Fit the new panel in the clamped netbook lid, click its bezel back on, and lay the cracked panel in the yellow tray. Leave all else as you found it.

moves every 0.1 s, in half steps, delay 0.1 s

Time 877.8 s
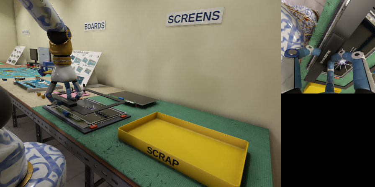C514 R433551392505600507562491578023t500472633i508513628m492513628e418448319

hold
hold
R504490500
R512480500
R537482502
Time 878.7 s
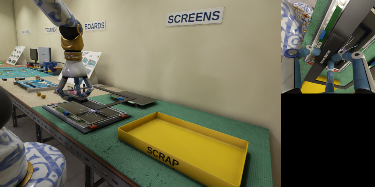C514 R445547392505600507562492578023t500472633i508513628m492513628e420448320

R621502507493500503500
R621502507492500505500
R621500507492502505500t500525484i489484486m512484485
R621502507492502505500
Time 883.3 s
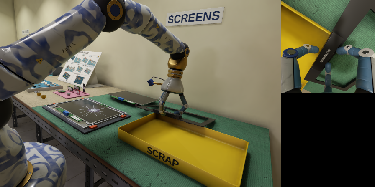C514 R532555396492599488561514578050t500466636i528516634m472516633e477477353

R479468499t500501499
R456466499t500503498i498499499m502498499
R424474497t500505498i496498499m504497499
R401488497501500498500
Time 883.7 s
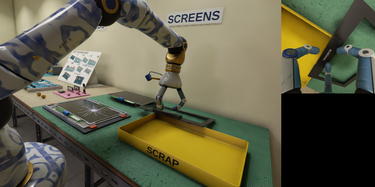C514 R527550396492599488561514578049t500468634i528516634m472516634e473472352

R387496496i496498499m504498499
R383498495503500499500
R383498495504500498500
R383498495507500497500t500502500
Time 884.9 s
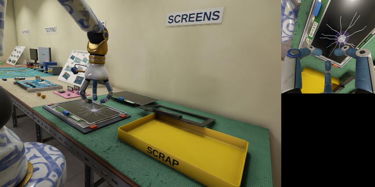C514 R457549393500600499563501578035t500474633i523513633m478513633e429449329

R405516497
R427516497
R453512499
R471506501
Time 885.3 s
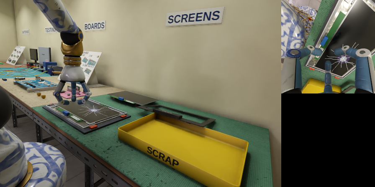C514 R437552392501600500563499578035t500474633i523513633m478513633e423448324

R486502500
hold
R500500500
hold
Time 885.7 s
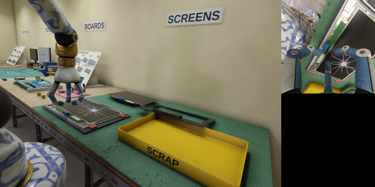C514 R433553392500600500563500578035t500474633i523513633m478513633e423448324

hold
R500510500
R500524500
R500540500
R500546500
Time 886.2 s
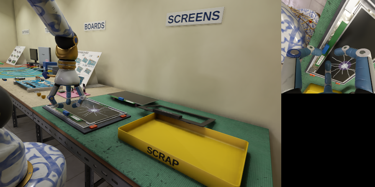C514 R433556392500600500563500578035t500474633i523513633m478513633e424448326

R498538499
R498524499502500501500
R500510500
hold
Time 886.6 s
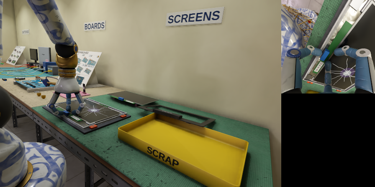C514 R433563392500600501563500578035t500474632i522513632m478512632e426449330

Rm499501501
hold
R500506500t500503501i498499501m502499501
Rt500505501i496498501m504498501
hold
Rt500500501i496498501m504498501
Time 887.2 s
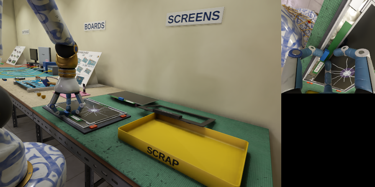C514 R433563392500600501563500578029t500478632i520511632m481511632e427449330

Rt500497501i496498501m504498501
Rt500497500i496498500
Ri496498501m504498501
Ri496498501m504498501
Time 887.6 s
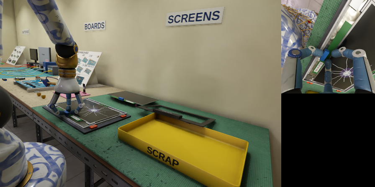C514 R433563392500600501563500578023t500477632i515509632m485509632e427449330

Ri496498501
Ri496498501m503498501
Ri496498501m503498501
Ri496498501m503498501
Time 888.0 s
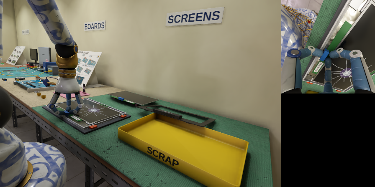C514 R433563392500600501563499578016t500476631i510506632m489506632e427449330

Ri497498501m503498501
Ri497498501m503498501
Ri497498501m504498501
hold
R499506497t500509497i492496494m508497494
Rt500516493i484492486m516492486
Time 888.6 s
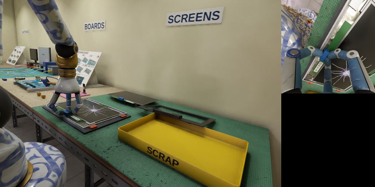C514 R433563393500600501563499578010t500476632i507503633m493503633e427449330

Rt500520489i479488478m521489478
R501498498t500517490i480488480m520489481
R501490498t500517490
R501476498501500498500m520488480
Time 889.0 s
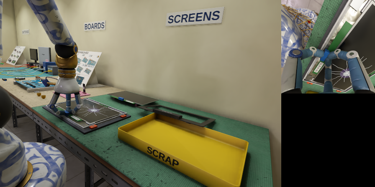C514 R433563392500600501562500578006t500480632i505504632m495504631e426449330

R500464500502500497500
R500454500507500493500
R500450500512500489500i479487478
R498456499511500490500
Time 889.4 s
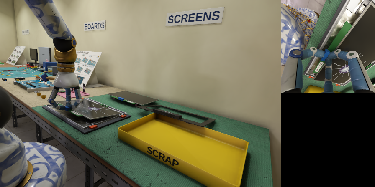C514 R433556392502600503562496578006t500481631i505505633m495505633e423448325

R498470499
R500484500
hold
hold
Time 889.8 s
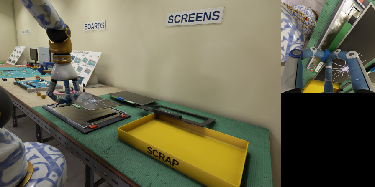C514 R433550392506600508562490578006t500481631i505505633m495505633e418448318

hold
R510500495503500499500
R525498487
R546496472
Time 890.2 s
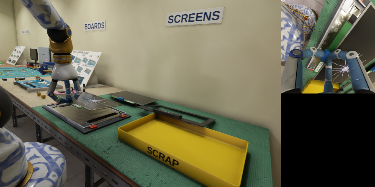C514 R434550391506599508562490578006t500481631i505505633m495505633e418448318

R566496459
R584496449
R595496442
R599496439498500499500
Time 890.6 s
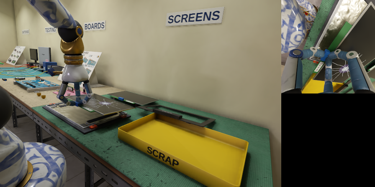C514 R449549383505599509562490578006t500481631i505505633m495505633e416448313

R600496438
R602498439497500498500
R603498437
R603496437
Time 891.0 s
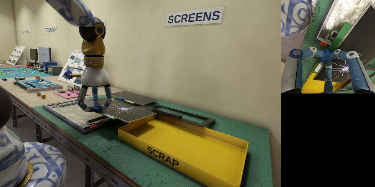C514 R469549370505600508562491578006t500481631i505505633m495505633e418448313

R600496438498500499500
R600496438
R600498438
R600496438497502498500
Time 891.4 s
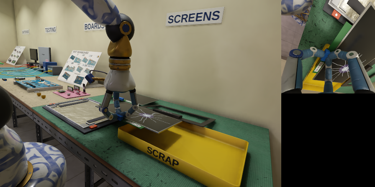C514 R490548357504600507562492578006t500481631i505505633m495505633e424448317

R599496439
R601498440
R595498442
R580500451
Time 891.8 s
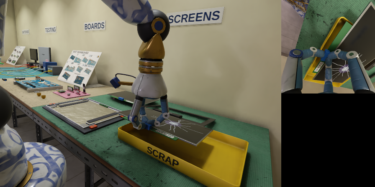C514 R510548345503600506562493578006t500481631i505505633m495505633e436449323

R560504464
R534510479
R514514492
R503510499
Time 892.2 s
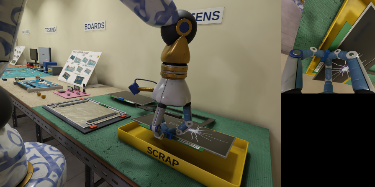C514 R520549338504600505563493578006t500481631i505505633m495505633e446451327

hold
hold
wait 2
R502508504499500502500
R506518509495498504500
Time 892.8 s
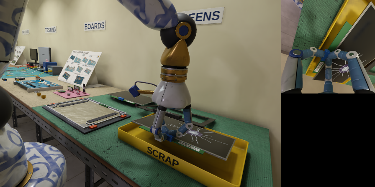C514 R520550338504600505563493578006t500481631i505505633m495505633e447452327

R511526512489498510500
R512530515482500514500
R512532515478500517500
R513534517478500517500
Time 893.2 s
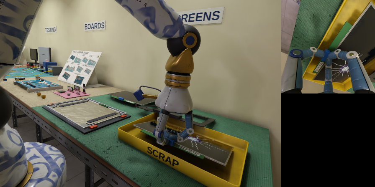C514 R522555340497600497562504578006t500481631i505505633m495505633e454455332

R512534515483500513500
R510532514490500508500t500517488
R506524509495500504500
R506518506
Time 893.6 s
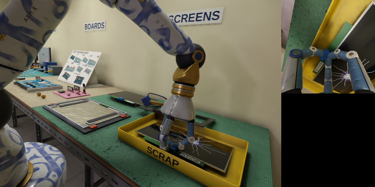C514 R525562343488598485561519577006t500479634i505504632m495504632e463461340

R502510504i480488479
hold
hold
Rt500519487i480488480
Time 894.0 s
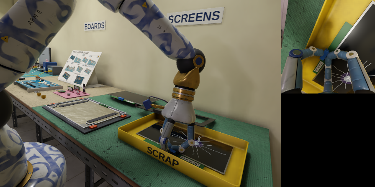C514 R525564344488598485561519577006t500479635i505503632m495503632e465462341

R498500499t500515490i488492487m513493487
R499500497t500506496i503501497m498501497
R499498497t500499499i514507501m487507501
Rt500497499i515507502m486507502
Ri514507503m487506503
R498498499499500502500t500497499
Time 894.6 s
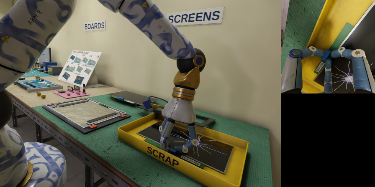C514 R525563343488598484561520577023t500478633i516509632m484509632e465462341

Ri505503501m495503501
Rt500497500
Rm497502501
hold
Rm499501501
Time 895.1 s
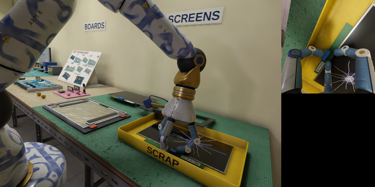C514 R525563343487598484561521577032t500478631i522512632m479512632e465462341

R499500497t500497502
R499490497i500501501
R498476499i499500501
R496454507i498499500m501499500
R492438521m502499500
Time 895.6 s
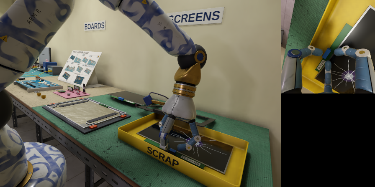C514 R525560343487598484561521577034t500475633i522513633m478513633e464462341

R479448548t500501500
R468470574t500499500i502501500m499501500
R460488595501500498500
R455496602504500498500
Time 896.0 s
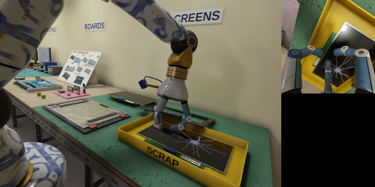C514 R520551355487598484561521577034t500475633i521512633m479512633e458459341

R452498607505500496500
R452500607508500495500
R453500605510500495500
R454500603511500493500
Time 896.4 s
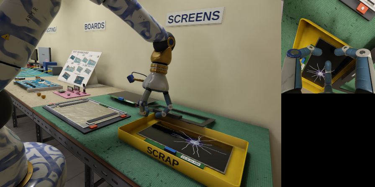C514 R511551377491599488561516577036t500474633i523513633m478513633e453458346

R453500605513500491500
R453500605513500491500
R453500602513500491500
R451500604513500491500
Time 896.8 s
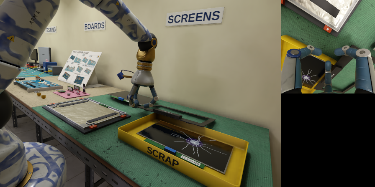C514 R501551399497600495562506578036t500474633i523513633m478513633e449459350

R453500605511500493500
R453502605511500493500
R453502605509500494500
R453500602508500495500
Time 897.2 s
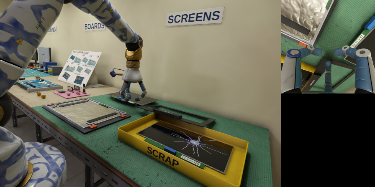C514 R492551421502600502562497578036t500474633i523513633m478513633e446461357

R454500603507500497500
R457500598
R463502585
R469502568
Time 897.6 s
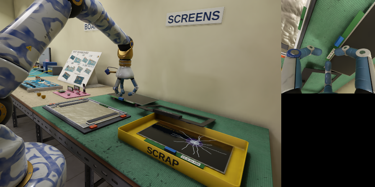C514 R483551442504600505562494578036t500474633i523513633m478513633e444468368

R481500545
R489500526
R495500511
hold
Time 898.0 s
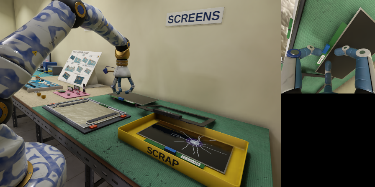C514 R479551451504600505562494578036t500474633i523513633m478513633e444474375

hold
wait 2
R504508500
R506520501
R506534501
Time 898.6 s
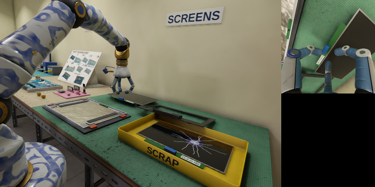C514 R479551451504600506562493578036t500474633i523513633m478513633e444474376

R504540500
R502534501
R500522500
hold
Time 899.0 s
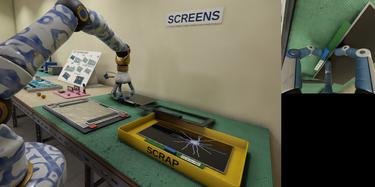C514 R480559451504600505562493578036t500474633i523513633m478513633e445476377

hold
Rm499500500
hold
Rt500504499i497498500m502498500
Rt500506499i496497500m504497500
Ri496497500
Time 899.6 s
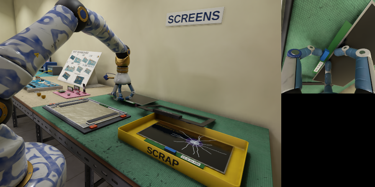C514 R480560451504600506562493578033t500476633i521512632m479512632e445476377

Rt500501500i496498500m504498500
R500502500t500497500i496498500m504498500
Ri496498500
Ri496498501m504498501
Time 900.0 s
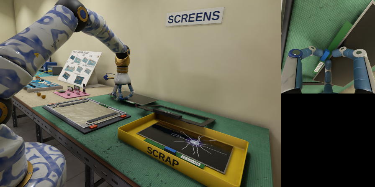C514 R480560451504600506562493578024t500477632i516509632m484509632e445476377

Ri496498501m503498501
Ri496498501m504498501
Ri496498500m504498500
Ri496497500m504498500
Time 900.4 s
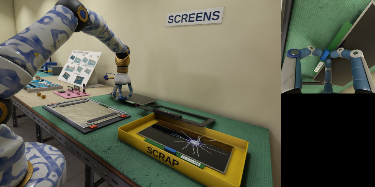C514 R480560451504600506562493578019t500475632i511507632m488507632e445476377

Ri496497500m504498500
Ri496498500m504498500
Ri496498500m503498500
Ri496498500m503498500
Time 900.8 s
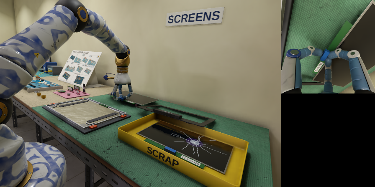C514 R480560451504600506562493578012t500475632i507504632m493505632e445476378

Rm504498500
Rt500510497i492496494m508496494
Rt500516493i484491486m516491486
Rt500520489i478488478m521488478
Rm520488480
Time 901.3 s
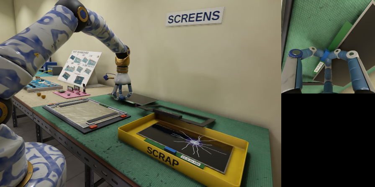C514 R480560451504600506562493578006t500480632i505504632m494504632e445476378

hold
R502492501
R502482501
R500468500m520487479
R500458500
